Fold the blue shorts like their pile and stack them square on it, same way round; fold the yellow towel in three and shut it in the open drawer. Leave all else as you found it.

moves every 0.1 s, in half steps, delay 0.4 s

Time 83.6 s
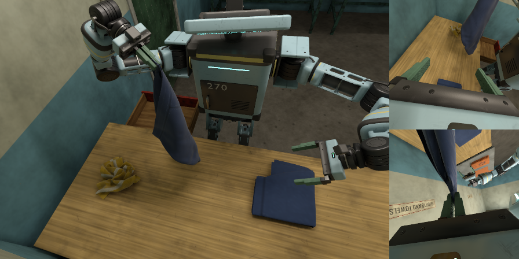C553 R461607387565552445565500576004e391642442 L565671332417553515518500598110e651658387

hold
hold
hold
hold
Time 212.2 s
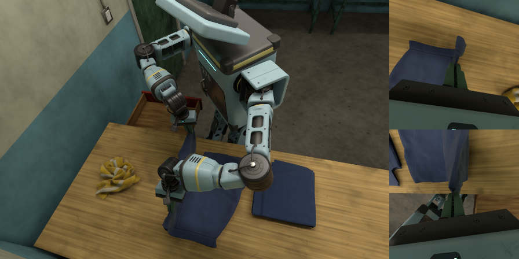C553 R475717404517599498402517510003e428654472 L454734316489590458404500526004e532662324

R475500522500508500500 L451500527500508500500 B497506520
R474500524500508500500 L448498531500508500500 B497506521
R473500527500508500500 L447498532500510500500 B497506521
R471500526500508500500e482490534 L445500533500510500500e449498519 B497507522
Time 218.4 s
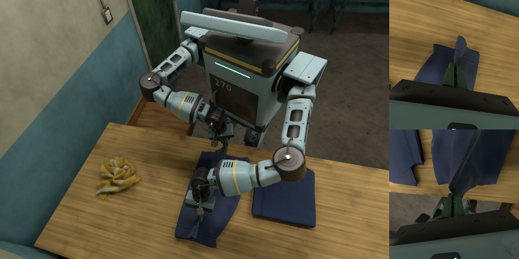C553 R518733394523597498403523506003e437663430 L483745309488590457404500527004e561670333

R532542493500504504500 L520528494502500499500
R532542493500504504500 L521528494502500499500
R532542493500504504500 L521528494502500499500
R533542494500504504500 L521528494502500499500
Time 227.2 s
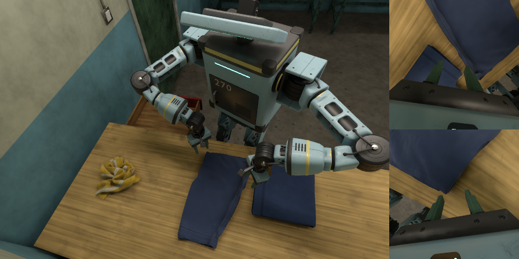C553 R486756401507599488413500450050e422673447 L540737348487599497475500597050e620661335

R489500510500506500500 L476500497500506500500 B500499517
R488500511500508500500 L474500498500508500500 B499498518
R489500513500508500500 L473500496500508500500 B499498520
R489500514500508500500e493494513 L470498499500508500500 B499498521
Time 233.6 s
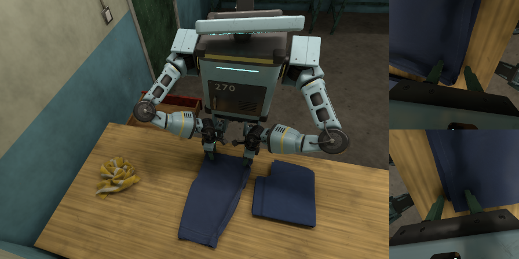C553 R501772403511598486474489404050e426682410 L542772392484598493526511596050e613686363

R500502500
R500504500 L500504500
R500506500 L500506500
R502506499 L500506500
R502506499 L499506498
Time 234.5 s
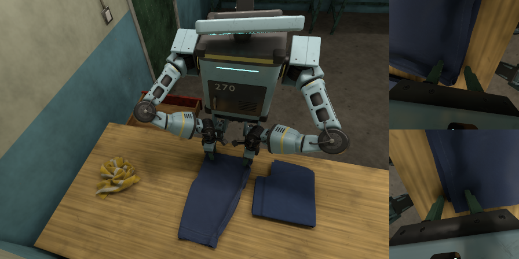C553 R501773403511598486474489404050e426682410 L542772392484598493526511596050e613687363

L500506500
hold
hold
R501504497499500498493 L499506498500500500493
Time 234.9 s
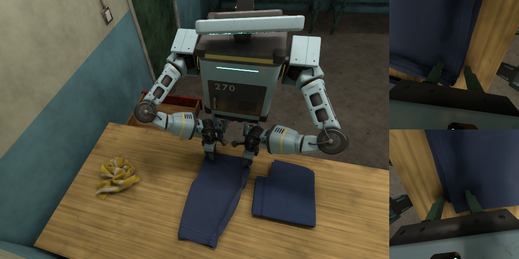C553 R501773403511598486474489404050e427683410 L542773392484598493526511596050e613688363

R499504494 L499504494
R497502490498500501491 L497502486498500501491
R496502488 L496502484
R498504492500500500493 L496502488498500501493
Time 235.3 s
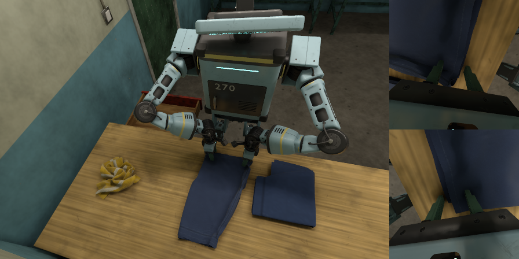C553 R501773403510599487474490404050e427683410 L542773392484599494526510596049e613688363

R497502490 L497502490
R498504492500500500492 L498504492500500500493
R497504490 L497504490
R496504493502500499493 L498504492500500500492
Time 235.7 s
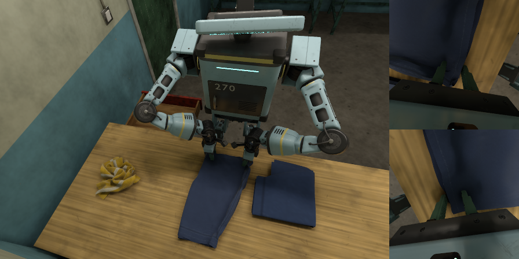C553 R500773401510598486474489404030e427682410 L541774390484599494527510596030e613687363

R497504490 L497504490
R498506492500500500492 L498504492500500500493
R496504493500500500500 L498504492
R497506495500500500493 L499504494500500500494
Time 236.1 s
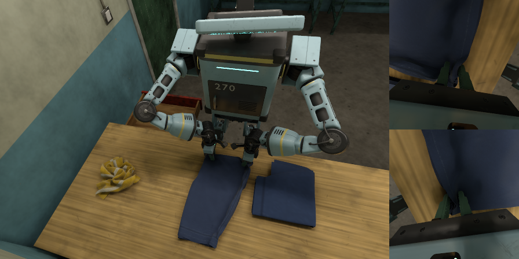C553 R500773400510598486474489404017e427682410 L541774388484598493527511596017e613687363

R498506496500500500493 L499506494500500500494
R497506499500500500494 L500506496500498500494
R497506499502500499494
R497506499502500499495 L500504496500500500500
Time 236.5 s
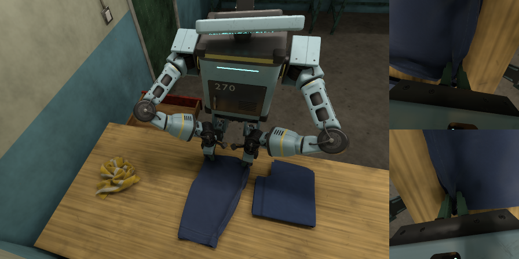C553 R500773398511598486474489404011e427681410 L540774387484598493527511596012e613686362

hold
L500506496
L501506497
hold
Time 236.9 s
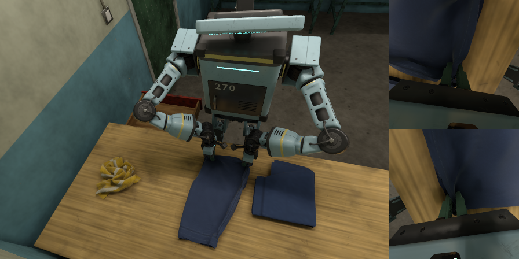C553 R500773398511598486474489404010e426681410 L540774387484598493526511596012e613686362

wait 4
R497506499501502502500
L501504497
hold
R497504499
L501502497
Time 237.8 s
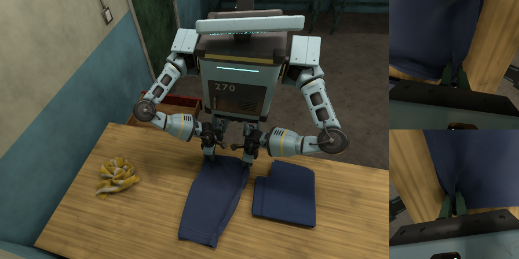C553 R500773398511598486474489404010e426681410 L540774387484598493526511596012e613686362

R497502499 L501500497
R497494499 L500492496
R497486499 L500484496
R496482497 L500478496
R498480496 L499478498
R499478498 L499478498
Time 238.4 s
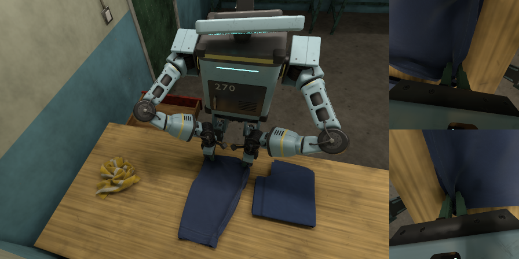C553 R500773398511598486473489404009e426681410 L540773387484598494526511596012e613686362

R499478498 L498478496
R498478496501500502490 L500478496
R499482498 L501480497
R500488500 L499488498
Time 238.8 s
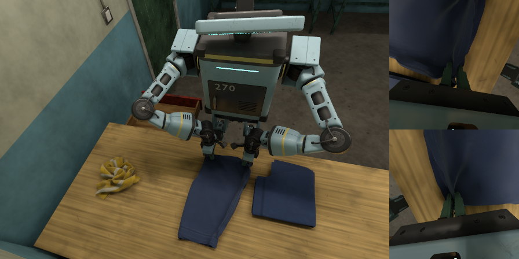C553 R499768397510598486473489404005e425678410 L540769386484598493526511596012e613683362

R500496500 L500496500
hold
hold
hold
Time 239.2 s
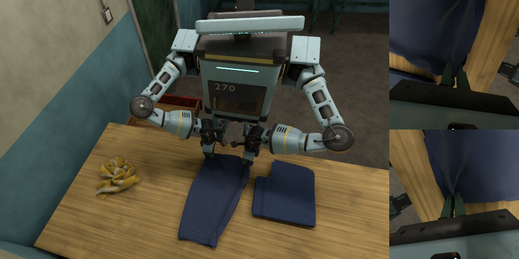C553 R499764397510599486473489404005e425675409 L540764385483598493526511596012e614681361

hold
R498482492499500498500 L498482492
R496464484497500499500 L494464485499500498500
R495456482 L494458483497500499500
R495458482498498501500e495462498 L494460483
R495458482497498499500e493462499 L495460482498500501500
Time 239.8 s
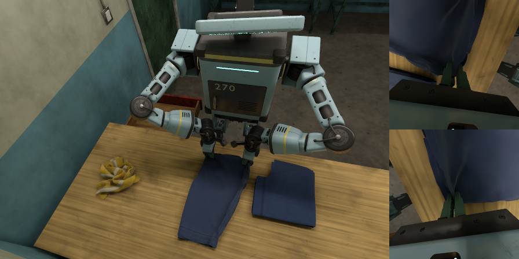C553 R499764396510599486473489404005e425675409 L540763385484598494526511596012e614680361

R494458480496500500500 L494458480496500502500e502466495
R493464472 L491464473
R491468464496500500500 L489468465496500500500
R489470461496500500500 L489472461496500500500
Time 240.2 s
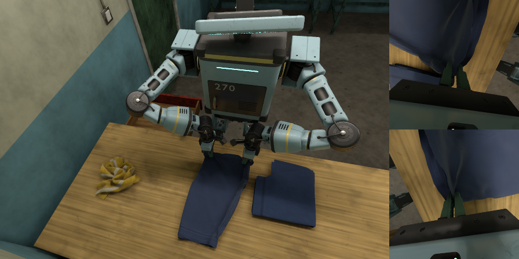C553 R498754392510598484474487404005e423668409 L538754381484598492526512596012e615674360

R489470461496500502500 L488470459496500502500
R489470461495500503500 L490470458496500502500
R491472460494500501500 L491472460494500501500
R491478460496500500500 L489480461494500501500
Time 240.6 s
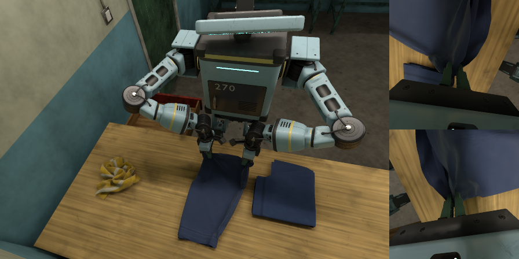C553 R496746386510598481474485405005e422661410 L536746375483598489526515595012e615668359

R489488461496500502500 L487488462
R489492461495500503500e504488498 L489492461496500502500
R488492459494500501500e504488498 L489492461495500503500
R489492461494500501500 L489492461494500501500
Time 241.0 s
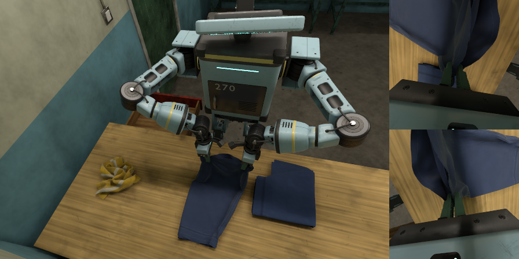C553 R494740377509597478474481405005e421657410 L534740365482597485526519595012e616663358

R489492461 L489492461496500500500e492490497
R489490461496500500500 L488490459495500503500e492488497
R489492461494500501500 L489492461495500503500
R489500461 L490502463
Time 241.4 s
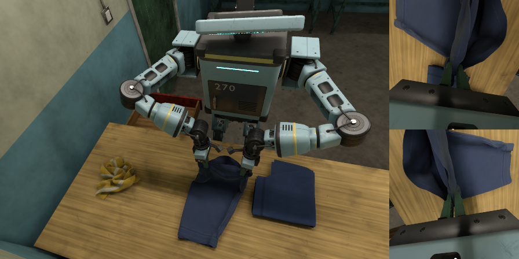C553 R491738368508596475474477406005e422654410 L532738357481597483526522594012e615661358

R491502460496500502500 L489504461496500500500
R489508461496500502500 L489508461
R489510461496500500500 L489508461496500502500
R489508461496500500500 L489508461496500502500
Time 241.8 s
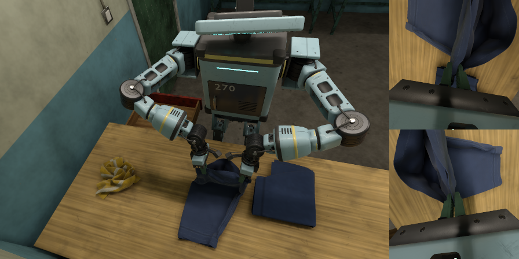C553 R489736358507596471474474407005e423654409 L529737347480596479526526593012e613660358

R490508463496500502500 L489510461496500502500
R492508462496500502500e513502491 L489508461496500502500
R489510461496500500500e513504491 L490510463496500500500
R490514463496500500500 L490516467
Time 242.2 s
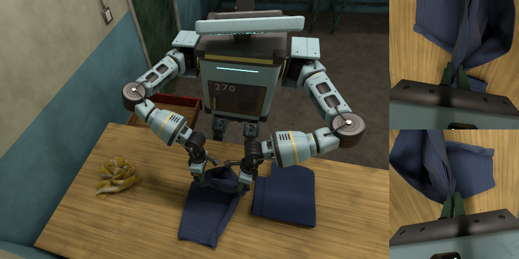C553 R486738350507595469475472407005e424656408 L527738339480595477525528593012e611661357

R491524469 L492526471498500501500
R492526471496500502500 L493526470496500502500
R493526470 L492526471
R493526470496500500500 L492528471498500501500
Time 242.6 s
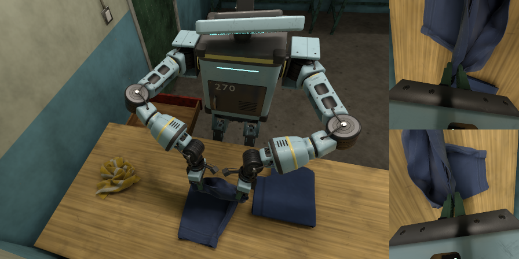C553 R484740342506594467475469408005e427657406 L524740331479594474525530592012e608663357

R492526471 L492526471498500501500
R492526471 L492526471496500502500e478512500
R492526471496500502500 L492526471
R493526477 L494526476
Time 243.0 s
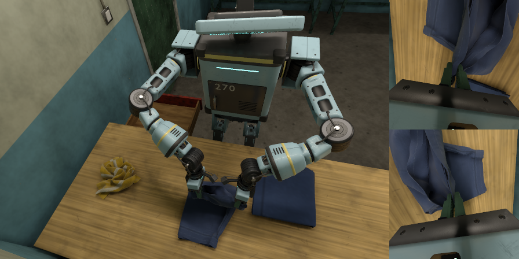C553 R483746335505594465475468409005e430661404 L523746324478594473525532591012e605667357

R496530484 L494528485
R494526485 L494526485
R496526484 L494526485
R496526484 L497526486
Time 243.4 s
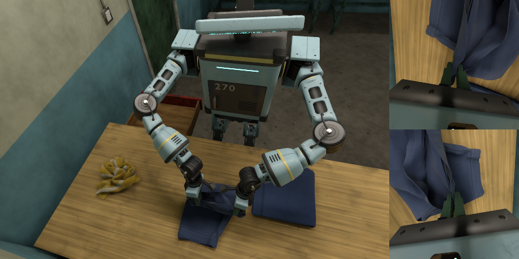C553 R481753328505593464475466409005e434667402 L521753317478593472525534591012e599671357

R497526486 L497526486
R495526487 L495528487
R495526487e517514494 L495524487
R497516490 L498516492
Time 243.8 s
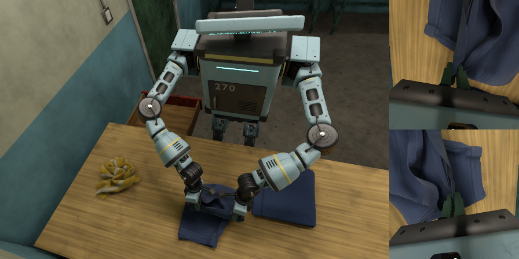C553 R480758325505593464475466409005e436671401 L520758314478593472525534591012e597674358

hold
hold
hold
hold
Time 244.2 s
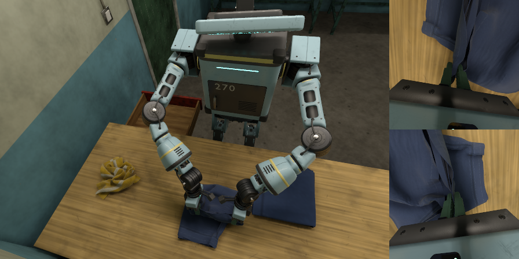C553 R479764323505593464475466409005e440675400 L519764312478593472525534591012e593679359

hold
R500502500 L499502498
hold
hold
R499500498
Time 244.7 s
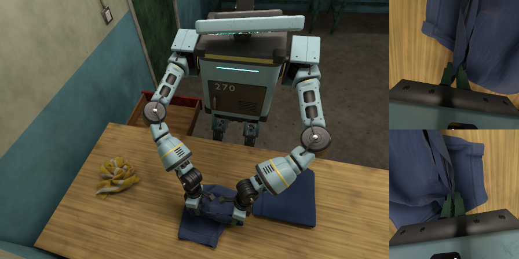C553 R479764322505593463475466409005e440675400 L519764311478593471525534591012e593679359

hold
hold
hold
hold
R499508498502500499500 L502508499502500499500
